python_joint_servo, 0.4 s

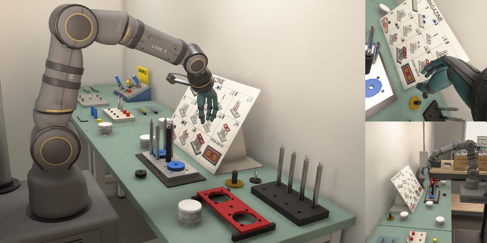R joints 6 5 9 107 24 37 -40, 503 78 1035, 0 0 -100, 89 46 0, 24, tips 13 21 104, 20 58 105, 5 58 105. Torso joints 525. Base. Camera -48 -817 1340, 45 85 -29, 89 -46 3
arm.servo_j([0.103, 0.080, 0.154, 1.864, 0.416, 0.644, -0.691])
arm.gripper.move(0.024)
arm.move_thumb(0.013, 0.021, 0.104)
arm.move_index(0.020, 0.058, 0.105)
arm.move_middle(0.005, 0.058, 0.105)
torso.move(0.525)
base.move(0.000, 0.000, 0.000)

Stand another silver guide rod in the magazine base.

arm.servo_j([0.144, 0.294, 0.039, 1.582, 0.285, 0.666, -0.483])
arm.move_index(0.020, 0.057, 0.105)
arm.move_middle(0.005, 0.057, 0.106)
